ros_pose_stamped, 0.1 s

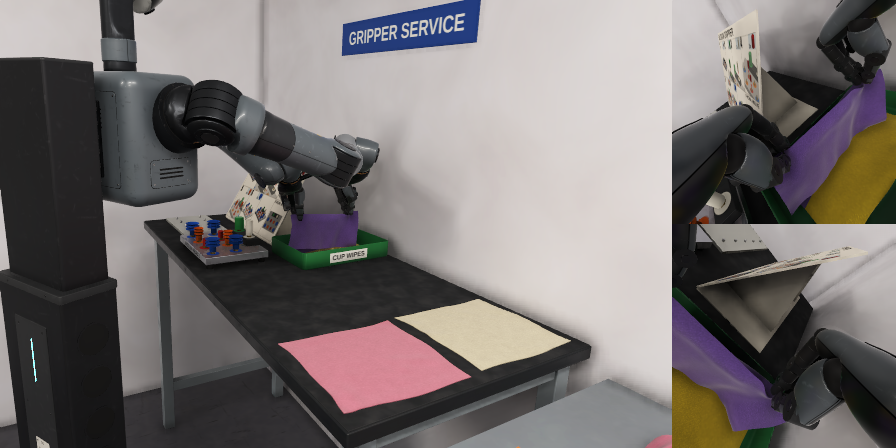R 734 -137 122, 18 -7 -98, 41 91 1, 0, tips 16 33 122, 23 44 123, 6 43 122, -14 43 56. L 562 -78 118, 18 -9 -98, -70 -71 -6, 0, tips 18 -52 118, 25 -64 125, 6 -61 123, -14 -42 56. Base. Camera -612 -919 452, 83 51 -24, 53 -85 4
right_pose: {position: {x: 0.7340, y: -0.1371, z: 0.1221}, orientation: {x: 0.207, y: 0.973, z: -0.017, w: 0.098}}
right_gripper: {position: 0.0000}
right_thumb: {thumb_x: 0.0158, thumb_y: 0.0333, thumb_z: 0.1218}
right_index: {index_x: 0.0232, index_y: 0.0441, index_z: 0.1226}
right_middle: {middle_x: 0.0056, middle_y: 0.0426, middle_z: 0.1220}
right_ring: {ring_x: -0.0136, ring_y: 0.0428, ring_z: 0.0562}
left_pose: {position: {x: 0.5622, y: -0.0782, z: 0.1178}, orientation: {x: 0.919, y: -0.380, z: 0.103, w: 0.009}}
left_gripper: {position: 0.0000}
left_thumb: {thumb_x: 0.0183, thumb_y: -0.0524, thumb_z: 0.1179}
left_index: {index_x: 0.0250, index_y: -0.0640, index_z: 0.1252}
left_middle: {middle_x: 0.0056, middle_y: -0.0611, middle_z: 0.1225}
left_ring: {ring_x: -0.0135, ring_y: -0.0425, ring_z: 0.0565}
base: {forward: 0.0000, left: 0.0000, turn_left: 0.000}

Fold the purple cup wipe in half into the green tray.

right_pose: {position: {x: 0.7299, y: -0.1467, z: 0.1108}, orientation: {x: 0.207, y: 0.973, z: -0.017, w: 0.098}}
right_thumb: {thumb_x: 0.0209, thumb_y: 0.0609, thumb_z: 0.1095}
right_index: {index_x: 0.0223, index_y: 0.0299, index_z: 0.1150}
right_middle: {middle_x: 0.0056, middle_y: 0.0314, middle_z: 0.1147}
right_ring: {ring_x: -0.0134, ring_y: 0.0426, ring_z: 0.0564}
left_pose: {position: {x: 0.5570, y: -0.0876, z: 0.1076}, orientation: {x: 0.919, y: -0.380, z: 0.103, w: 0.009}}
left_thumb: {thumb_x: 0.0207, thumb_y: -0.0692, thumb_z: 0.1085}
left_index: {index_x: 0.0230, index_y: -0.0435, index_z: 0.1177}
left_middle: {middle_x: 0.0056, middle_y: -0.0529, middle_z: 0.1182}
left_ring: {ring_x: -0.0133, ring_y: -0.0421, ring_z: 0.0567}
